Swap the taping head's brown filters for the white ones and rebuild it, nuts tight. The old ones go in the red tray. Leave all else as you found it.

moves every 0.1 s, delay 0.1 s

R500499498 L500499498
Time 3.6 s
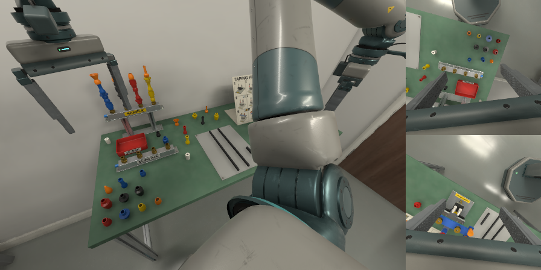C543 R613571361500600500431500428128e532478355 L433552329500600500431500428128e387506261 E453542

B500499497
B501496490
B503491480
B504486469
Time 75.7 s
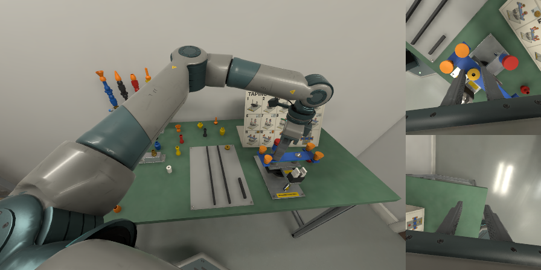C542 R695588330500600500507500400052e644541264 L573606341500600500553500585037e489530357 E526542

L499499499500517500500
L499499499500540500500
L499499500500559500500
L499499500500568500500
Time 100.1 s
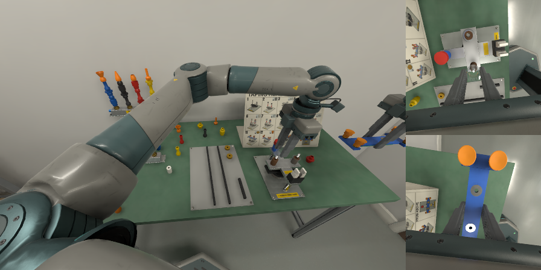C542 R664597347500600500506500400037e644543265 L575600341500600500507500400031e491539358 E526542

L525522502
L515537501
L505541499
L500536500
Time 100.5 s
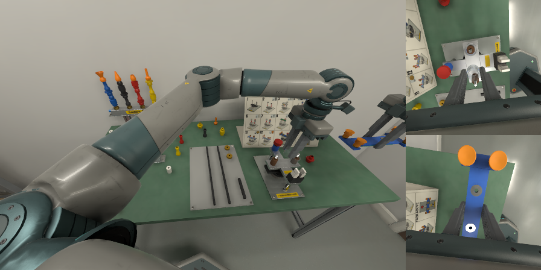C542 R664597347500600500506500400037e643543265 L584605342499600500507500400031e499542354 E526542

L499525499
L499516499
L499508499
L498503499
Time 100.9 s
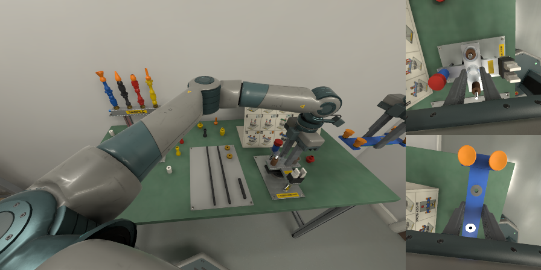C542 R664597347500600500506500400037e644542265 L584616342500600500507500400031e500549354 E526542

hold
hold
hold
hold
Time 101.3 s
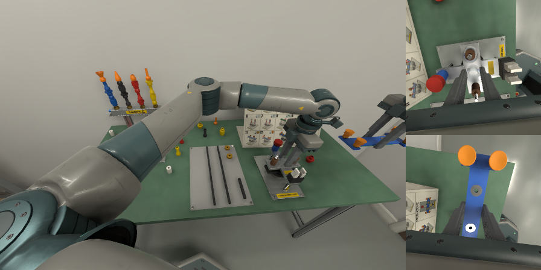C542 R664597347500600500506500400037e644543265 L584617342500600500507500400031e499549354 E526542

hold
L499500499500500500514
hold
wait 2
L495498499
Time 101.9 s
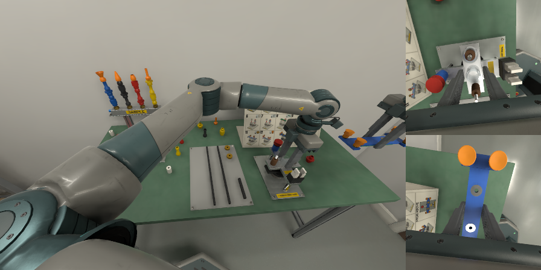C542 R664597347500600500506500400037e644543265 L584617342500600500507500400045e500549354 E526542

L489498499
L481498499
L473498498
L472498497
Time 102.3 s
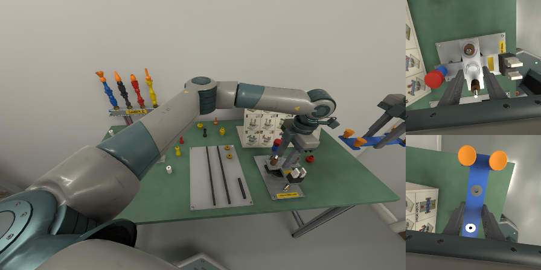C542 R664597347500600500506500400037e643543265 L580617342500600500507500400045e497549356 E526542

L476498497
L484498498
hold
L496499499
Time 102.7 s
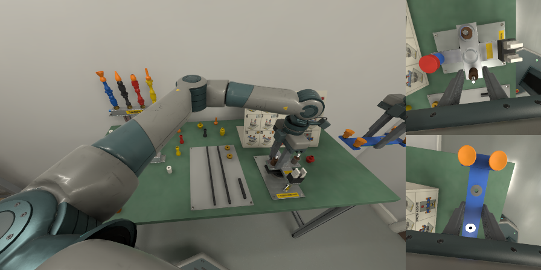C542 R664597347500600500506500400037e644543265 L574617341500600500507500400045e490549359 E526542

hold
hold
hold
L498499499500500500472
hold
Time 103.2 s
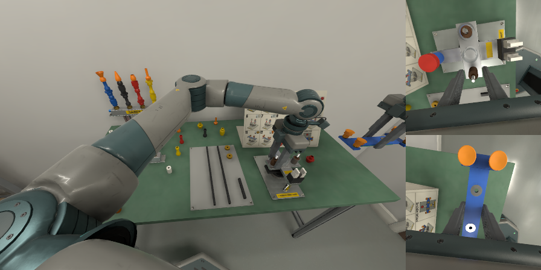C542 R664597347500600500506500400037e644543265 L573617341500600500507500400045e490549359 E526542

hold
hold
L499494500
L499484500500500499494
L499469500
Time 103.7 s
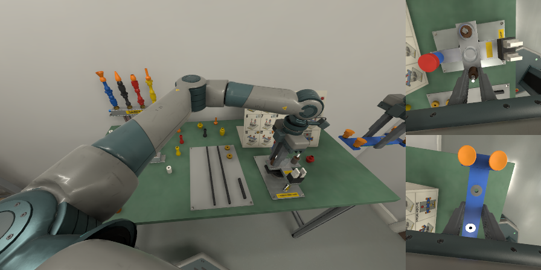C542 R664597347500600500506500400037e644543265 L573617341500600500507500400021e490549359 E526542

L498453499
L496449499500501500500
L492457501
L482473504500504501500
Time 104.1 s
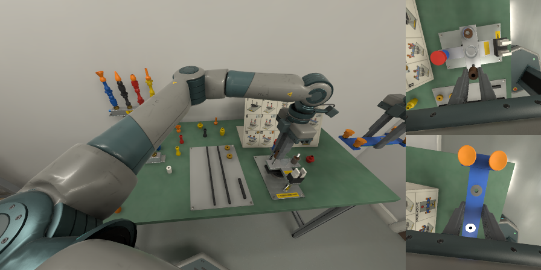C542 R664597347500600500506500400037e644543265 L573604341501600500507500400021e489541359 E526542

L465488509500508500500
L448498515500512500500
L433503519500514500500
L426506520499516501500
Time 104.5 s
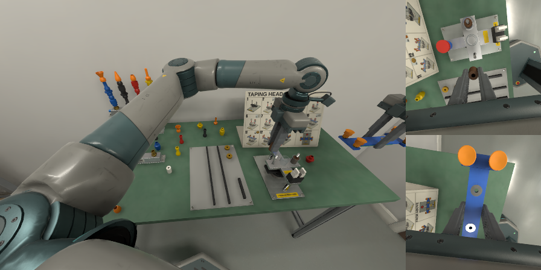C542 R664597348500600500506500400037e643543265 L563597344501600501498501400021e479538363 E526542

L424508520499517501500
L424510520499517501500
L424511521500517501500
L423511521500517501500
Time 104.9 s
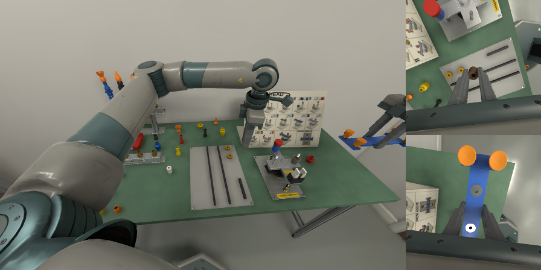C542 R664597347500600500506500400037e644543265 L538600352501600500479500402021e455542368 E526542

L423511521500518501500
L423511521500517500500
L424511521500517500500e424510484
L424510521500517501500e427509480
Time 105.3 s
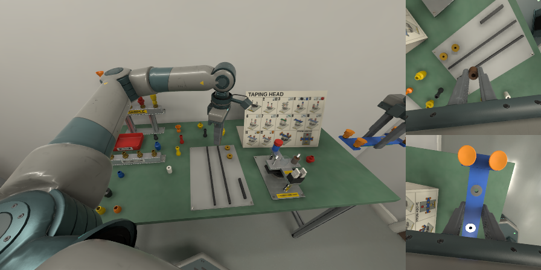C542 R664597347500600500506500400037e644543265 L512604360501600500459500409021e427547367 E526542

L425510520500517501500e431508476
L425509520500517501500e433508472
L425511521500517501500e437508469
L425511521500517501500e440508466
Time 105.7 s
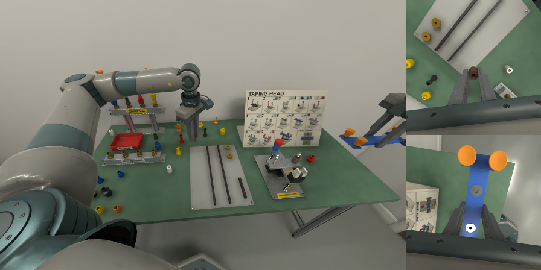C542 R664596347500600500506500400037e644542265 L486607367501600500441500419021e401549359 E526542

L425511521500517501500e444508464
L425510520500517500500e449505462
L425510520501518500500
L425510521501518501500
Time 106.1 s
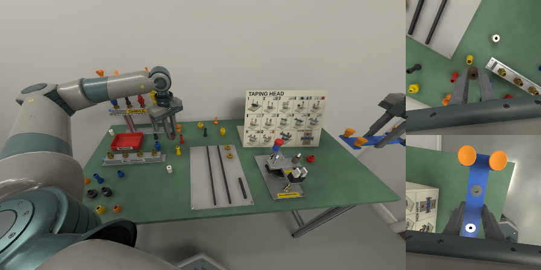C542 R664596347500600500506500400037e644542265 L460611375501600499425500433021e380551346 E526542

L425510521501517501500
L425510521500517501500
L425510521501517501500
L426510520501517501500
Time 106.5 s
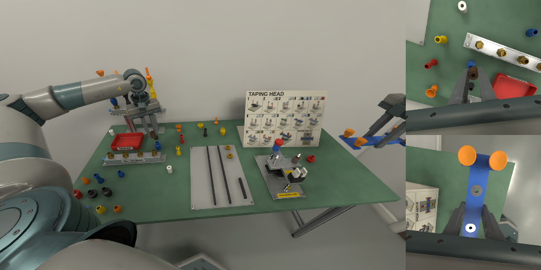C542 R664596348500600500506500400037e644542265 L434615383501600499413500450021e366552332 E526542

L427510520501517501500
L435513517501515500500
L449518514501512500500
L467522509501508501500
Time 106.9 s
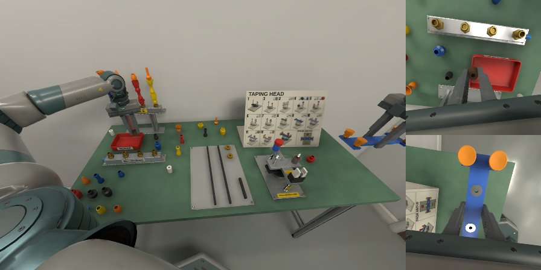C542 R665596348500600500506500400037e644542265 L409620391501600499405501469021e358553322 E526542

L483524504
L494519501
hold
hold
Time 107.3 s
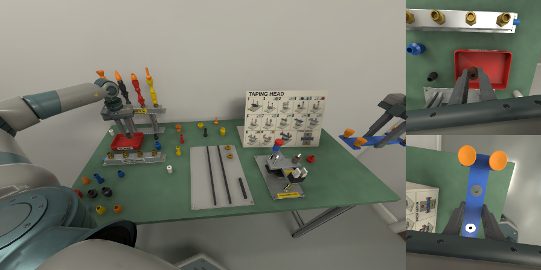C542 R665596348500600500506500400037e644542265 L400628394500600500403500476021e357553320 E526542

L501499498
hold
hold
hold
